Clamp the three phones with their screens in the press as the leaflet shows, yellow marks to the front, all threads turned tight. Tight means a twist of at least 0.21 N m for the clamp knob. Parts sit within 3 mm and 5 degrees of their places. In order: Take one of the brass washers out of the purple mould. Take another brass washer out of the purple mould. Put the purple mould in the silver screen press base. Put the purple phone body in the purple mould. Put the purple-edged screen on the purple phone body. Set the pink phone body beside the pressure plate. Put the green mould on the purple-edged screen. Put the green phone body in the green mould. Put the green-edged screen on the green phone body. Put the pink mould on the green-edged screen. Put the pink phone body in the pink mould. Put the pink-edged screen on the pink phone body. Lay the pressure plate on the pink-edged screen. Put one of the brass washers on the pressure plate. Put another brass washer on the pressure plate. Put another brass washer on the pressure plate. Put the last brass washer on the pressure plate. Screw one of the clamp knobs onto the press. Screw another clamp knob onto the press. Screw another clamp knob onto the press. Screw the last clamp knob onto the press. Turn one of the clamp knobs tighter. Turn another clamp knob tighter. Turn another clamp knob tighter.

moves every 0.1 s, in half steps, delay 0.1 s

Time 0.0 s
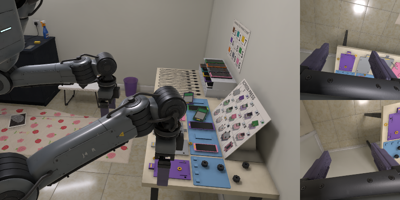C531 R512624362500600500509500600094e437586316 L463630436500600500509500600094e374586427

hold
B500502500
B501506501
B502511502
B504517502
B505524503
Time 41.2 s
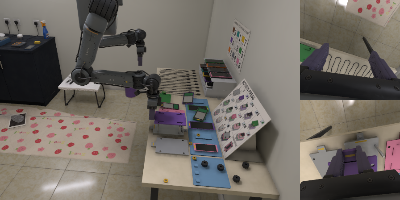C531 R509681509500600499508501600029e418620509 L487660655500600500491500600094e401617630

R500512537
hold
hold
hold
hold
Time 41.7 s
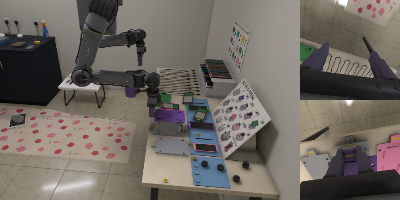C531 R509683514500600500509500600029e419620508 L487660655500600500491500600094e401617630

hold
R502500499
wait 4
R500502497
hold
hold
hold
R500502500
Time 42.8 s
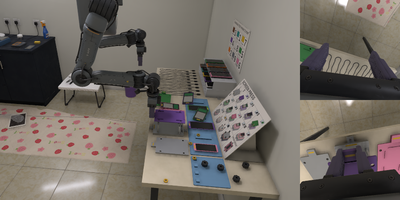C531 R509683513500600500508500600029e419620508 L487660655500600500491500600094e401617630

R501506502
R501510502
R501510502
R500510500
R500500500
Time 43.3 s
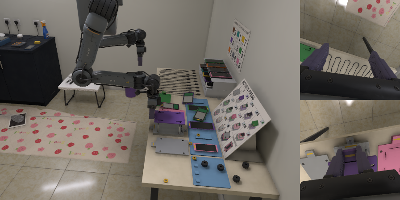C531 R509686513500600500508500600029e419620509 L487660655500600500491500600094e401617630

hold
R502496499
hold
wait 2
R500498500
R500490500
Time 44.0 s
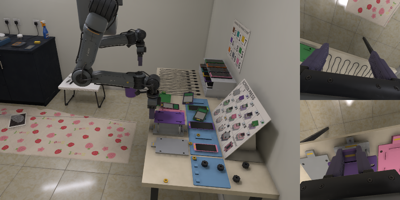C531 R509685513500600500509500600029e419620508 L487660655500600500491500600094e401617630

R500484500
R500488500
hold
hold
R500492480499500498500
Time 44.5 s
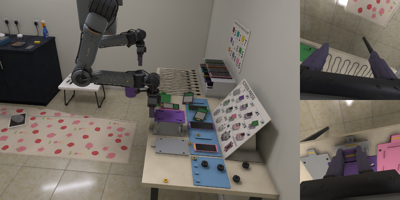C531 R509683514500600500509500600029e419620508 L487660655500600500491500600094e401617630

R500482456
R501484426
R501492406499500498500
R500496394498500497500
R501496391
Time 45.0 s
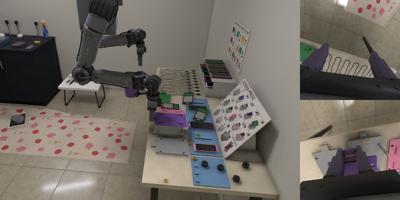C531 R509680496501600500508500600029e421621518 L487660655500600500491500600094e401617630

R501498391
R501498391496498498500
R499500392
R498502391498500497500
R501510391
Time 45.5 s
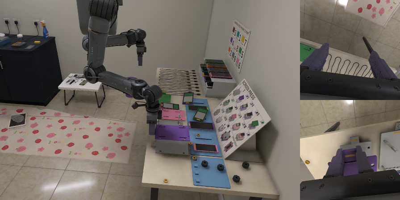C531 R508680466503600499507501600029e437624522 L487660655500600500491500600094e401617630

R503520397
R502534407496500498500
R502548420
R501560443
R503566463
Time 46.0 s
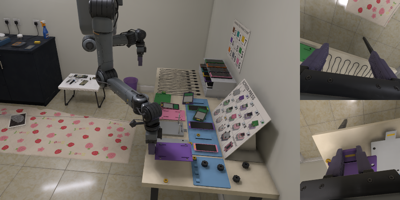C531 R508690442504600498508502600029e450626513 L487660655500600500491500600094e401617630

R503562480
R501550492
R500528497
hold
hold
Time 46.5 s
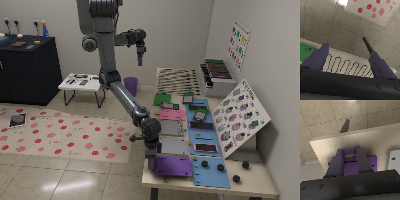C531 R508703438504600497508503600029e453626510 L487660655500600500491500600094e401617630

hold
hold
R501500502
hold
hold
R500498500
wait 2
R498508501
R498516501
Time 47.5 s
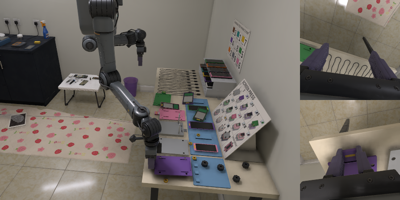C531 R508703438504600497508503600029e453626510 L487660655500600500491500600094e401617630

R498514501
R502508499499502498500
R502504499
R500502500
R500500500
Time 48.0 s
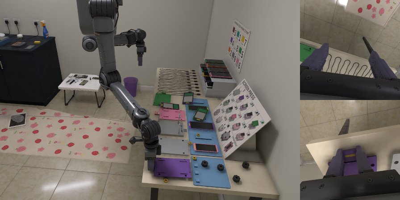C531 R508706439504600497509503600029e453626510 L487660655500600500491500600094e401617630

hold
R500500500500500500512
hold
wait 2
R501496502
R501480502501500502500
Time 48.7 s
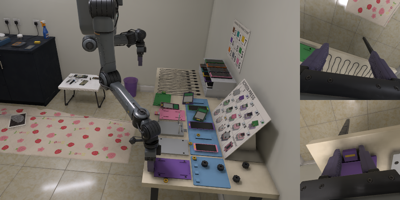C531 R508705439504600497509503600041e453626510 L487660655500600500491500600094e401617630

R500464500
R499452498503500505500
R497452502505500507500
R498470501
hold
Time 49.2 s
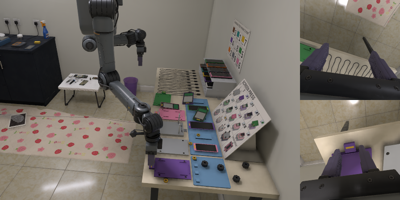C531 R507695439501600499509501600041e451626509 L487660655500600500491500600094e401617630

R500500500
hold
hold
hold
R498470501500500500503
R493442500
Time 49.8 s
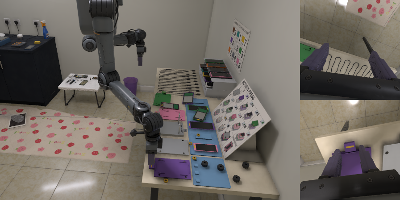C531 R507694439500600499509501600041e451626510 L487660655500600500491500600094e401617630

R478446501
R465466503501498502500
R472484503
R490494500
hold
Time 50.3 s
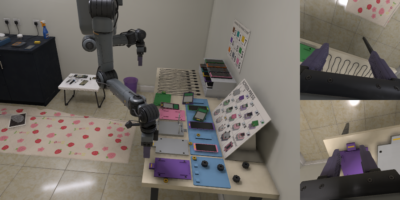C531 R502684439500600499508501600044e448626513 L486660655500600500491500600094e401617630

hold
hold
hold
R510524500
R520550498
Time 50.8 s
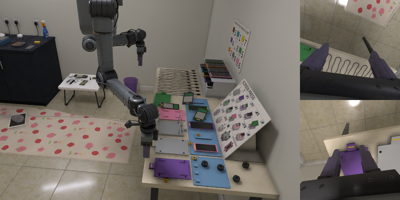C531 R503686439500600500508501600044e449626512 L487660655500600500491500600094e401617630

R525566497
R525572497
R517564500
R509548499
R503534500
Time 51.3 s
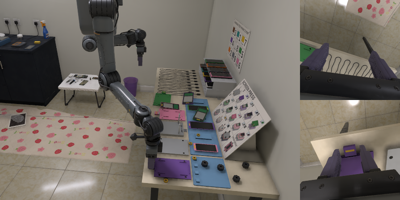C531 R508703439500600500508500600044e453626507 L487660655500600500491500600094e401617630

R500522500
R500510500
hold
hold
R500500500502500499477
R500500500
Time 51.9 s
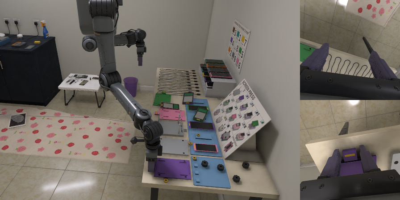C531 R508706439500600500508500600044e454626507 L487660655500600500491500600094e401617630

R500500500500500500500
hold
R500500500
hold
R500498500
R500492500
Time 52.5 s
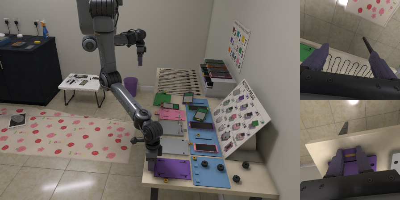C531 R508706439500600500508500600029e454626507 L487660655500600500491500600094e401617630

R500484500
R502478499
R502474499
R500484500
hold
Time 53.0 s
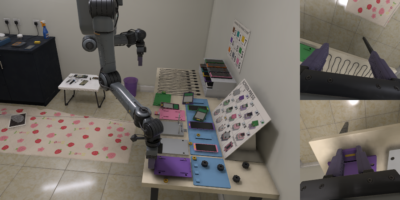C531 R508701438500600500508500600029e453626508 L487660655500600500491500600094e401617630

hold
R500498500
R500494500
R500472503
R501446509
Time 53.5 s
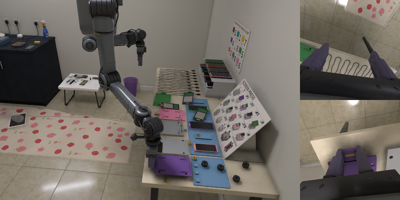C531 R508700439500600500508500600029e452626508 L487660655500600500491500600094e401617630

R501428532
R500422559
R500438586
R502460602
R502480612
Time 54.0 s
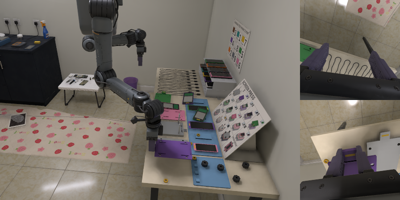C531 R508682454500600499508501600029e441625518 L487660655500600500491500600094e401617630

R503492614
R503498614
R503500614
R503500614500502497500
R503502614
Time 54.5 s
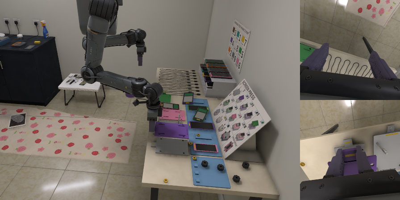C531 R508680485500600499508501600029e423621519 L487660655500600500491500600094e401617630

R503504611502500499500
R503506604
R502510585
R500514559
R501512532
